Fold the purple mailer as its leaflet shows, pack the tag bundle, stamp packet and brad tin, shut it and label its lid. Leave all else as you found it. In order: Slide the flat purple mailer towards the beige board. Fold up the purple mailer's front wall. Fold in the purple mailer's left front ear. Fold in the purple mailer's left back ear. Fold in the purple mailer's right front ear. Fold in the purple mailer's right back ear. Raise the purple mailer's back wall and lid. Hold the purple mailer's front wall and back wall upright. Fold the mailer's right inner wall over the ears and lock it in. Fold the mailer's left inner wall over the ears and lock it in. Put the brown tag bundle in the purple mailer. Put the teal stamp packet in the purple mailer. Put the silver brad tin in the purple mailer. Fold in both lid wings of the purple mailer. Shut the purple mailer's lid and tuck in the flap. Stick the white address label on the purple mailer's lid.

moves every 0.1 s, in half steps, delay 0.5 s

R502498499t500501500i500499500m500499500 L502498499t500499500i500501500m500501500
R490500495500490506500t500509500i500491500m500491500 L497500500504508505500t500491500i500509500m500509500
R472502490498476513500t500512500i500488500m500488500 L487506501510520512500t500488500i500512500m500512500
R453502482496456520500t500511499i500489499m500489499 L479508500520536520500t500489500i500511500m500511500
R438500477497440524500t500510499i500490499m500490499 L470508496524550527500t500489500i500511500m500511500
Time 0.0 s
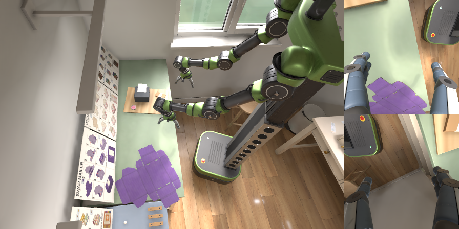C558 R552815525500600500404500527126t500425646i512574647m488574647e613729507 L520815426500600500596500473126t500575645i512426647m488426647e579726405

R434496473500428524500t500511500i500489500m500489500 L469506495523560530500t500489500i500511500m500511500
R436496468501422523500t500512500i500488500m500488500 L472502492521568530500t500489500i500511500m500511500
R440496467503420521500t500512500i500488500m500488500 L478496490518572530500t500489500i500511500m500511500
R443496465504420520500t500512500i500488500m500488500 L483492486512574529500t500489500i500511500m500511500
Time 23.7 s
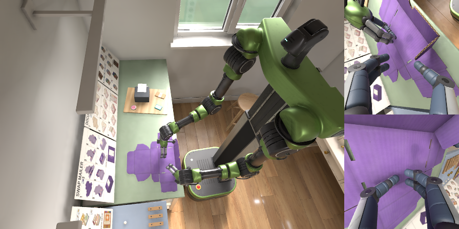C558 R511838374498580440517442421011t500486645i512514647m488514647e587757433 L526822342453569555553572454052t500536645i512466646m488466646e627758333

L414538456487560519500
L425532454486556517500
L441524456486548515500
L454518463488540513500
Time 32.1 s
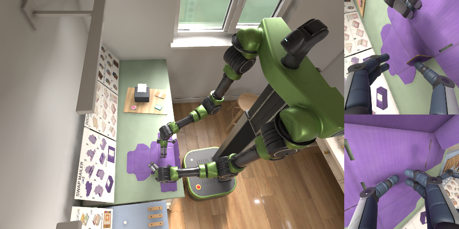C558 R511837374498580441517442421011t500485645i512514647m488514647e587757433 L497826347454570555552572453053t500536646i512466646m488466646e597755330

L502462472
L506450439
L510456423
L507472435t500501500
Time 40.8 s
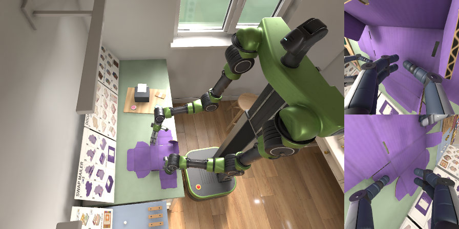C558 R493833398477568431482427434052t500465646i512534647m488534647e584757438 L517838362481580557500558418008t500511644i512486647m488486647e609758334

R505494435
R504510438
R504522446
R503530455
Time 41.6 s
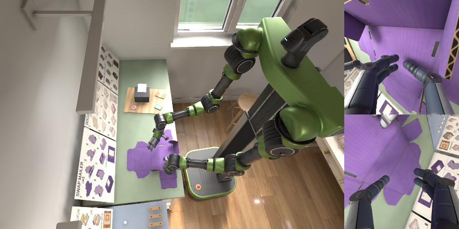C558 R493827382466569437458428444052t500465646i512534647m488534647e584757434 L517838362481580557500558418008t500511644i512486647m488486647e609758334

R491450560
R490456577
R493474565
hold
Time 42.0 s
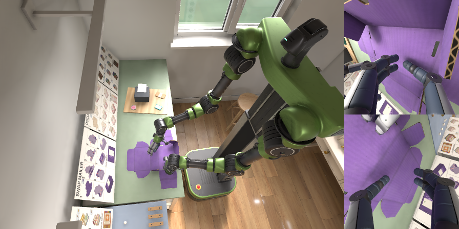C558 R494831377466569437458428444052t500465646i512534647m488534647e582756433 L517838362481580557500558418008t500511644i512486647m488486647e609758334

hold
hold
hold
R518488503500496500500
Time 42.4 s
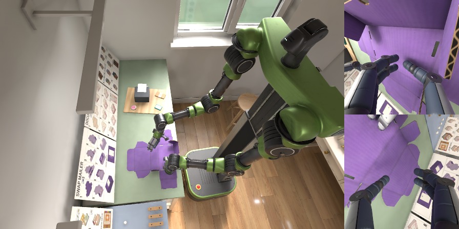C558 R493823387466569437458428444052t500465646i512534647m488534647e586757436 L517838362481580557500558418008t500511644i512486647m488486647e609758334

R535480510500492503500
R528490520499476508500
R508512530500460516500
R484534540504448520500
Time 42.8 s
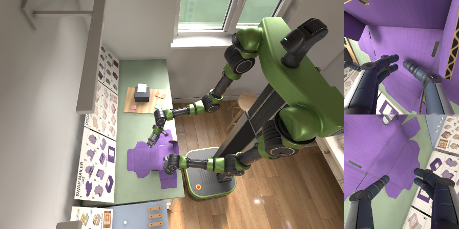C558 R492823390466569436458428444052t500465646i512534647m488534647e586757436 L517838362481580557500558418008t500511644i512486647m488486647e609758334

R475546548506444522500
R478546554507444520500
R488544556509448519500
R495536552510454518500
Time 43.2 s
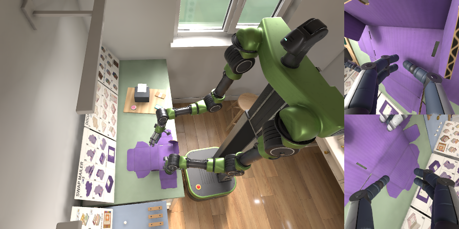C558 R497821392469568434465427441052t500465646i512534647m488534647e590758438 L517838362481580557500558418008t500511644i512486647m488486647e609758334

R503532543509462513500
R503528521508476509500
R503526503
R503520485
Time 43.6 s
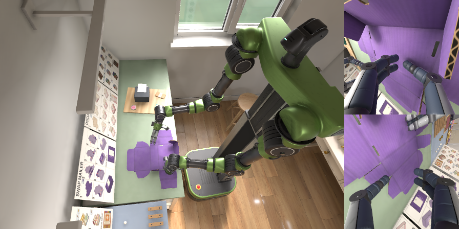C558 R494827400483567428494426433052t500465646i512534647m488534647e584757439 L517838362481580557500558418008t500511644i512486647m488486647e609758334

R502508477
R501498480
R503490485
R503482485
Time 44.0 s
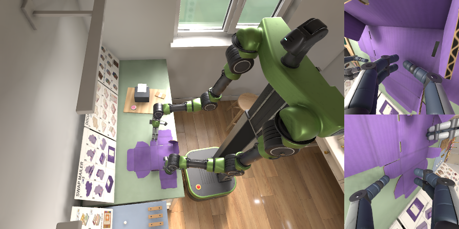C558 R494833406493569428514429431052t500465646i512534647m488534647e583757439 L517838362481580557500558418008t500511644i512486647m488486647e609758334

R503472482
R502466475t500504499
R502464469t500506499
R504466462t500509499
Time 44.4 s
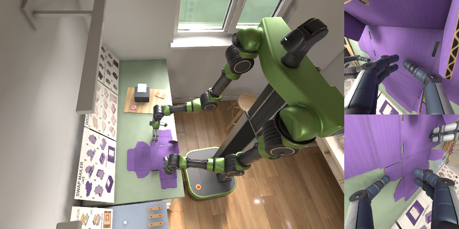C558 R495834404493570429514430430053t500463646i512534647m488534647e583757439 L517838362481580556500558418008t500511644i512486647m488486647e609757334

R505474466496502498500t500511499
R498502501495512494500t500512499 Lt500536505
R493534538492526488500t500511500
R490554540491536484500t500508500
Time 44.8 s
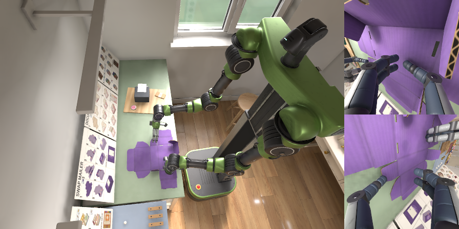C558 R495829402493571430514431429059t500458646i512534647m488534647e584757438 L517838362481581556500557418009t500512644i512486647m488486647e609758334

R487552519491542484500t500504500
R491536492494542484500t500497501
R493518477494542484500t500495501
R494496468494542484500t500496501
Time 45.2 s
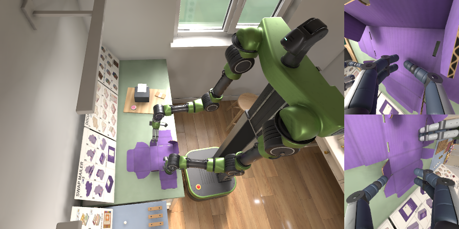C558 R494825401491571430512431429051t500466645i512534647m488534647e585757438 L517838362481581556500557418010t500513644i512486647m488486647e609757334

R495478464494542484500
R499468453494542484500t500504500
R503462442493538482500t500509499
R508468430493528485500t500514499
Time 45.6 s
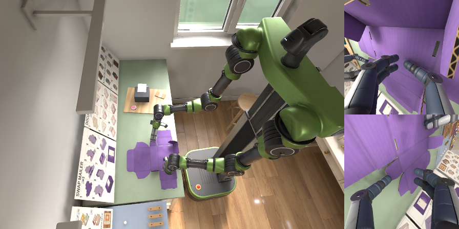C558 R493833404481569430489428432051t500466646i512534647m488534647e583757439 L517838362481581556500557418010t500513644i512486647m488486647e609758334

R514482419t500517499 Lt500532505
R518506411t500517500 Lt500529505
R515528410t500510501 Lt500527505
R502542429t500496504 Lt500525505
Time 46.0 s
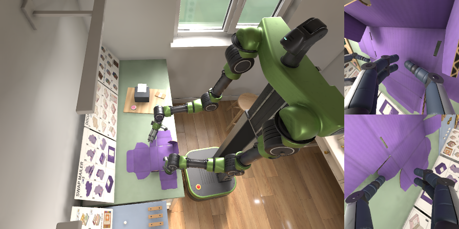C558 R490829401469570436468429438064t500453646i512534647m488534647e585757438 L517837361481581556500557418012t500515644i512486647m488486647e609757334

R498544452494502500500t500486505 Lt500525505
R498532470t500489502 Lt500526506
Rt500490501 Lt500527506
R499490508t500492501
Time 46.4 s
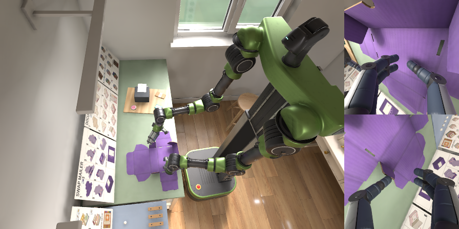C558 R493824390467571438460430441037t500480641i512534647m488534647e584757436 L518837361480581555500556417017t500520645i512486647m488486647e609757334

R495462531t500494500
R490452562t500496500 Lt500526506
R487458580
R490474567t500501500 Lt500525506
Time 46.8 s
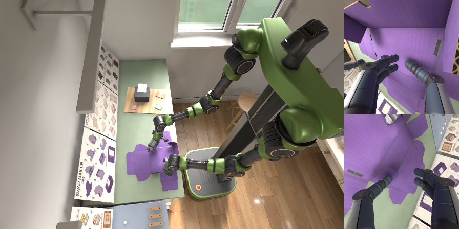C558 R493831381467570436459429443048t500469646i512534647m488534647e582756434 L517837360481581555501556417012t500515645i512486647m488486647e609758333

Rt500502500
R496498514t500503500
Lt500524506
hold
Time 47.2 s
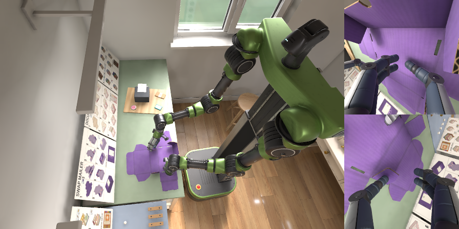C558 R493825387467570436459429443055t500462646i512534647m488534647e585757436 L517837360481581555500556417013t500516645i512486647m488486647e609758334

hold
Lt500524506
hold
R497504505
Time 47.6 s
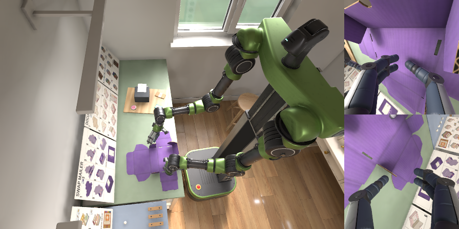C558 R492822394467569436459428444053t500464646i512534647m488534647e586757437 L517837360481581555500556417013t500516645i512486647m488486647e609758334

hold
hold
Lt500524506
hold
hold
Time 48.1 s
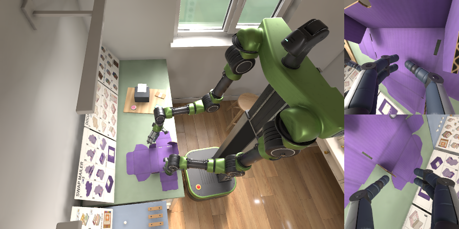C558 R492823394467569436459428444052t500464646i512534647m488534647e586757437 L517837360481581555500556417012t500515645i512486647m488486647e609758334

R482512494497488505500
R465522488494476511500
R443530486490464519500
R431528491490456525500
R435516495492450531500
R449506496496446532500
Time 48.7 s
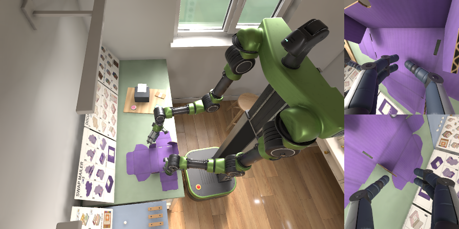C558 R491823394467569436460428443052t500464646i512534647m488534647e585757437 L517837360481581555500556417012t500515645i512486647m488486647e609758334

R477502480501448528500
R500506463503452519500
R513514451504458510500
R518522453505466503500
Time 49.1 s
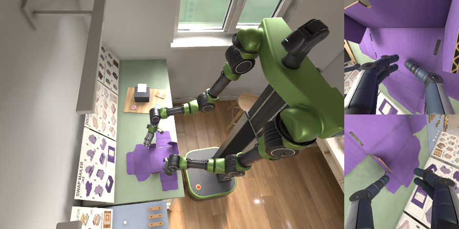C558 R482827391475561425484421441052t500464646i512534647m488534647e574754436 L517837360481581555500556417012t500515645i512486647m488486647e609758334

R521526469503478500500
R526524488
R527516500 Lt500525506
R524504506498500501500
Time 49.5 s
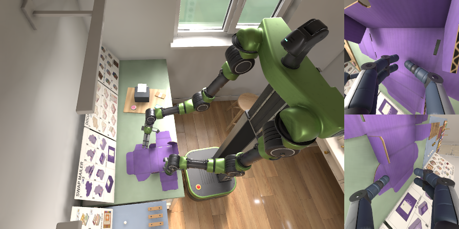C558 R480828386490560420512421440052t500464646i512534647m488534647e567752434 L517837360481581555500556417012t500515645i512486647m488486647e609758334

R522490507495500504500 Lt500526506
R522478507491500505500
R528472510490498506500t500500499
R530468511488498508500
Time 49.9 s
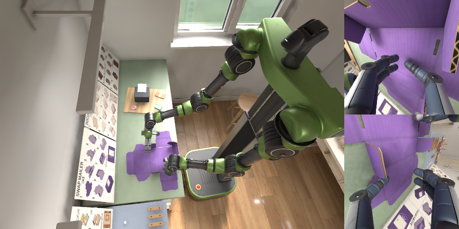C558 R484831382498561421517422440052t500464646i512534647m488534647e565751433 L517837360481581555500556417011t500514645i512486647m488486647e609758334

R535470512485498507500
R539472511481498506500 Lt500528506
R543476513480496504500t500502500
R547482515480496504500t500502500 Lt500530506
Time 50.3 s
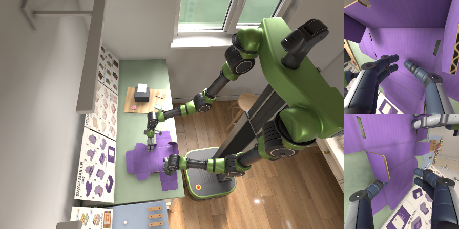C558 R488828383496558418520421443053t500464646i512534647m488534647e573754435 L517838360481581555500556417011t500514645i512486647m488486647e609758334

R550490515480494504500
R553496515479494503500 Lt500531506
R553504515480494501500
R554510514480494501500t500495501 Lt500532505
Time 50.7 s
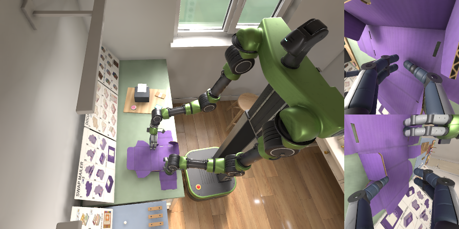C558 R492823385495551414525418449053t500464645i512534647m488534647e580756437 L517838361482581555500557417010t500513645i512486647m488486647e609758334

R554516514486496502500t500492501
R552522511491498502500t500489502 Lt500533505
R538522507t500486502
Rt500483502
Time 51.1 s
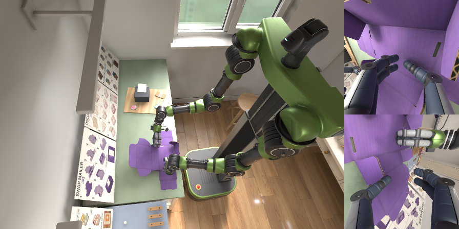C558 R500819387496540408532413461046t500471644i512534647m488534647e589758439 L518838361482581556500557418010t500513645i512486647m488486647e609757334

Rt500480502
Rt500478502
Rt500476502 Lt500533505
Rt500474502
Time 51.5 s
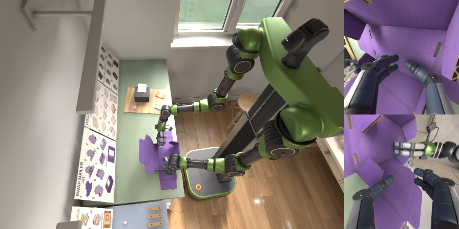C558 R507820389496534406536413467041t500476644i512534647m488534647e596758440 L518838361481581556500557418011t500514645i512486647m488486647e609757334

Rt500472501
Rt500471501
Rt500470500
Rt500469500 Lt500533505
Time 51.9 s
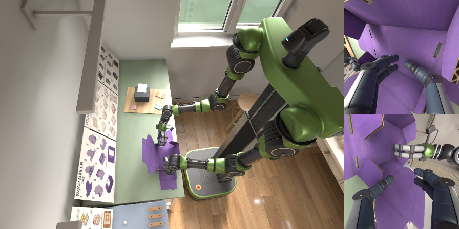C558 R508819389496534406536413467042t500474644i512534647m488534647e597758440 L518838361480581556501557418011t500514644i512486647m488486647e609758334

R503522500499502493500t500468500
R482514500509510486500t500467499
R456504501523522480500t500466499
R439504497529524478500t500466498
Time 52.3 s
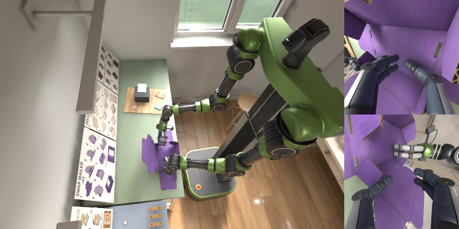C558 R508819389496534406537413467045t500472645i512534647m488534647e597758440 L518838361480580556500557418011t500514645i512486647m488486647e609758334

R441514493525518481500t500469498
R471516494511508488500
R500512497498502494500t500488499
R497504497496502495500t500500501
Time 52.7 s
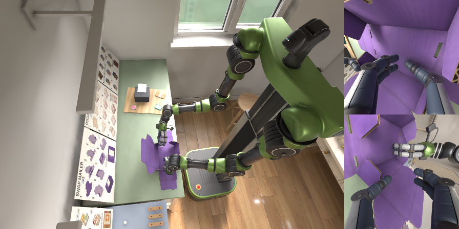C558 R505818389493540408532414460051t500466645i512534647m488534647e597758440 L518837361480581556500557418012t500515645i512486647m488486647e609758334

R475500495505502496500t500518502
R457498493509502495500t500524502
R451498492509502495500t500521500
R461496494
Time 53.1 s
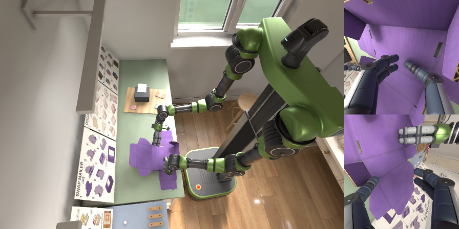C558 R499819388489550414523417449079t500438644i512534647m488534647e592758439 L517838361482581556500557418011t500514644i512486647m488486647e609758334

Lt500532505
hold
hold
hold
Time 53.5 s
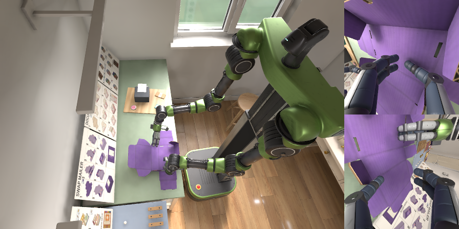C558 R494819388490552415520418447057t500459646i512534647m488534647e586757438 L518838361481581556500557418011t500514644i512486647m488486647e609758334

hold
hold
R497502497 Lt500532506
hold
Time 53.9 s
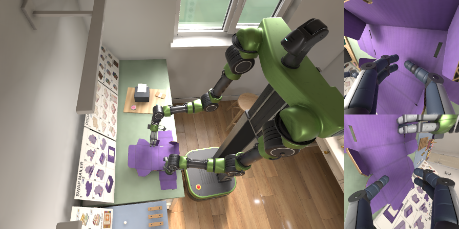C558 R491818388490553416520418446053t500464645i512534647m488534647e584757438 L518838361481581556500557418011t500514644i512486647m488486647e609758334

hold
R499502498
hold
Lt500531506
hold
R493508501502502499500
R482524507506502498500
R479538510507502496500
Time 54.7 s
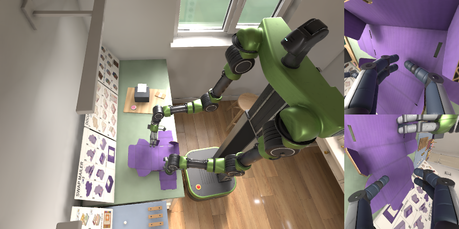C558 R491818387490553416520418446053t500464645i512534647m488534647e584757438 L517838361481581556500557418011t500514644i512486647m488486647e609758334

R491542508
R507536502
R517522501500502500500
R524508500497500503500
R530494504493500504500
R538488507487496506500
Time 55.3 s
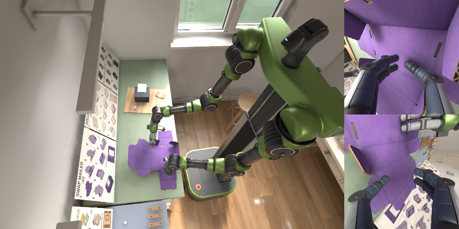C558 R489822388490555417518419444053t500464645i512534647m488534647e580756437 L517838361481581556500557418011t500514644i512486647m488486647e609758334

R543486510484496506500
R549488511480494507500t500498501
R552492511478494506500
R553496509478494506500t500496501 L503524503
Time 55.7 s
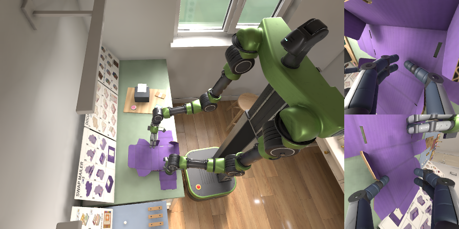C558 R492825388489555417519419444052t500465645i512534647m488534647e584757438 L517838361481581556500557418011t500514644i512486647m488486647e609758334

R553502512478494506500t500494501
R555510511483494504500t500493501
R556518510487496503500t500491501
R546520505494498502500t500489501
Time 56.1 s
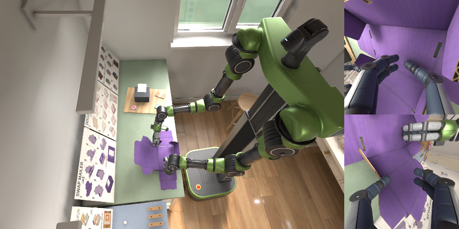C558 R498821390488547412525416452049t500468645i512534647m488534647e592758439 L518838361481581556500557418011t500514644i512486647m488486647e609758334

Rt500487501
R513514499499500498500t500486501
Rt500485501
Rt500484501
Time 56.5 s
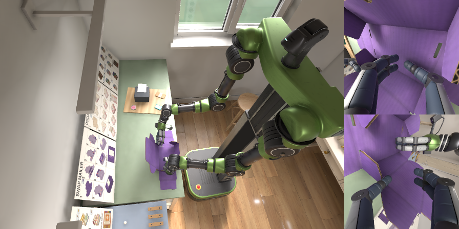C558 R506820391490536407531413462046t500471645i512534647m488534647e600758440 L518838361481581556500557418011t500514644i512486647m488486647e609758334

Rt500483501
Rt500482501 L503522503t500536505i500496500m500496500
L503512503t500546501i500488500m500488500
Rt500481500 L503498503t500554499i500480500m500480500
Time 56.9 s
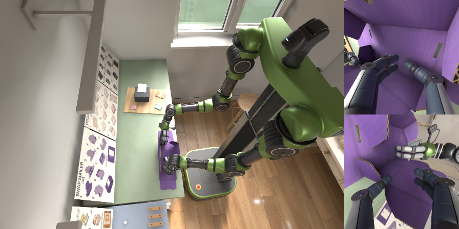C558 R510821392489535407533413464047t500470645i512534647m488534647e603758440 L518838361481581556500557418011t500514644i512486647m488486647e609757334

Rt500480500 L506474500t500559496i500475500m500475500
Rt500479500 L512450495t500563491i500473500m500473500
Rt500478500 L521426490t500560487i500472499m500472499
Rt500477500 L522412486500500500500t500551483i500474500m500474500
Rt500475500 L504426470492496512500t500521493i500476500m500476500
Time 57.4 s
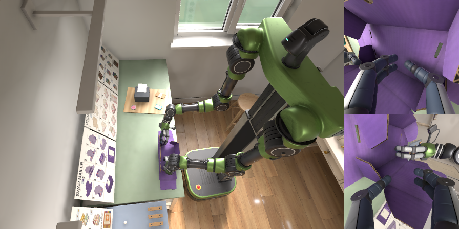C558 R510820392489535407533413464047t500469645i512534647m488534647e603758440 L518837362481581556500557418022t500518645i512479647m488479647e609758334

R506514500t500475500 L486458454481490527500t500494507
Rt500475500 L493476453470488545500t500482512i500492499m500492499
Rt500474500 L517468464465490557500t500483510
L545436479467498569500t500490505
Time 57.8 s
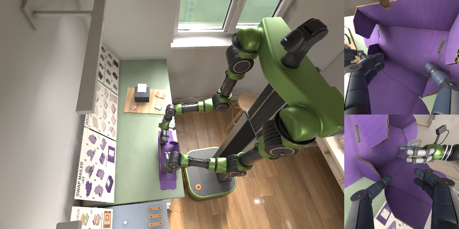C558 R510820392489535407533413464047t500470645i512534647m488534647e603758440 L519828361481581555501556417119t500582638i512446647m488446647e615758333

Rt500473500 L563406485475508575500t500495502
Rt500472500 L560388477479518576500
Rt500472499 L545386466483526575500
L521400458481530570500
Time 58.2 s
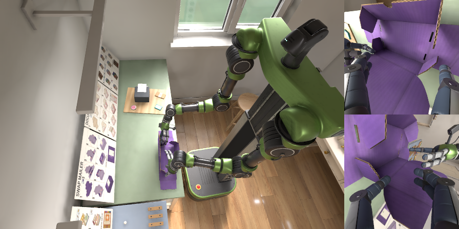C558 R510820392489535407533413463049t500468645i512534647m488534647e604758440 L518819354465582545496547412126t500582642i512426647m488426647e626758331

Rt500473499 L503420452476530563500
Rt500473499 L486446451469530556500
Rt500472499 L479470452467528550500
L470490457474528544500
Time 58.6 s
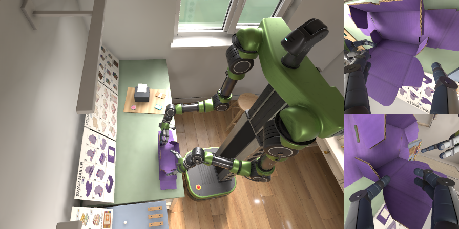C558 R510820392489535407533413464050t500466645i512534647m488534647e603758440 L527804350436568536476527407126t500575645i512426647m488426647e652753324

L467504462486528539500
L459518464492530536500
Rt500472498 L456530464492532533500
L462560472483540520500
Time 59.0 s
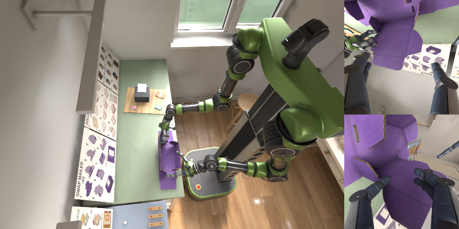C558 R510820392489535407533413463051t500466645i512534647m488534647e603758440 L527791342422547540455501411126t500575645i512426647m488426647e663749330

Rt500471498 L474592485474548504500
L497618503470556487500
L517630514472560471500
L540624521479558463500
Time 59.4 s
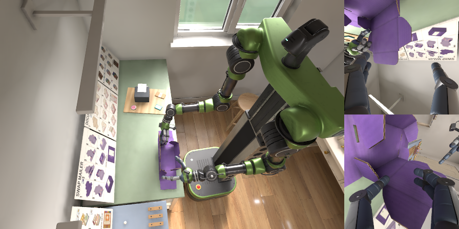C558 R510820392489535407533413463051t500465645i512534647m488534647e604758440 L522791336420533550443481420126t500575645i512426647m488426647e655752340

Rt500470498 L555608524486552459500
L564584522493542464500
L561560519495534470500
L546536513497522481500
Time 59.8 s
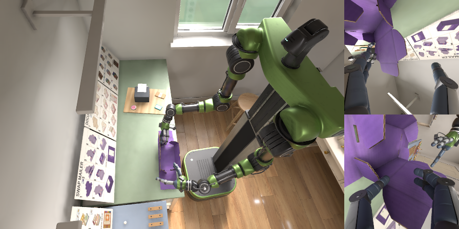C558 R510820392489535407533413463051t500466645i512534647m488534647e604758440 L519806335435539565424470442126t500575645i512426647m488426647e639756340

Rt500469498
L507506502499504496500
L498502501
hold
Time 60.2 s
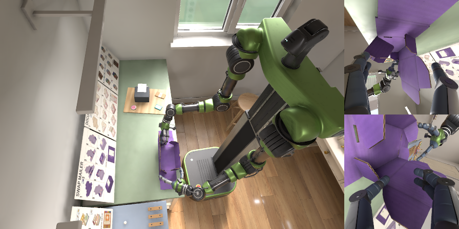C558 R510820392489535407533413463051t500466645i512534647m488534647e604758440 L529824338465555576406484469126t500575645i512426647m488426647e632758338

hold
Rt500468498
Lt500505498i500502500m500502500
Rt500468497 Lt500517491
